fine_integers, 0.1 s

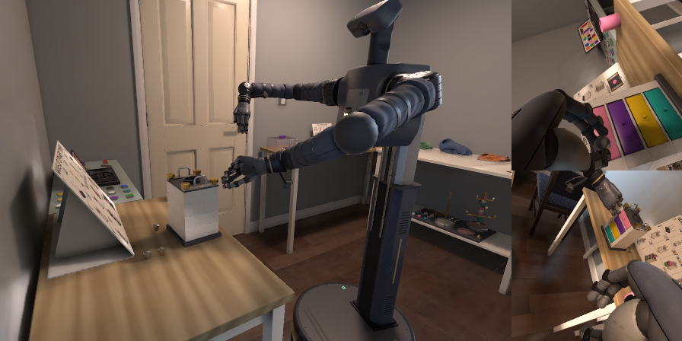R 420 -430 267, 0 0 -100, 34 94 0, 29, tips 15 25 124, 24 69 125, 6 69 125, -10 40 66, -22 40 59. L 588 52 155, 83 39 -39, -45 89 -7, 11, tips 15 -33 124, 24 -61 125, 6 -58 125, -10 -43 56, -22 -42 51. Base. Camera 744 903 437, -27 -93 -26, -96 27 3
41976,-43027,26700,-5427,-30942,-72,2939,1497,2477,12421,2415,6942,12516,613,6889,12516,-993,4020,6563,-2174,3961,5910,58776,5154,15528,-5055,19177,2292,1102,1488,-3338,12403,2362,-6086,12527,567,-5793,12503,-986,-4299,5592,-2202,-4160,5099,0,0,0

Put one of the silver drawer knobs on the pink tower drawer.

41993,-43019,26745,-5429,-30945,-83,2909,1481,2472,12421,2412,6902,12513,611,6895,12513,-993,4020,6572,-2148,3966,5869,59877,2258,16502,-3725,18237,2561,0,1540,-4930,11897,2266,-5276,12228,541,-5022,12135,-996,-4323,5579,-2168,-4161,5096,-10,1,-1
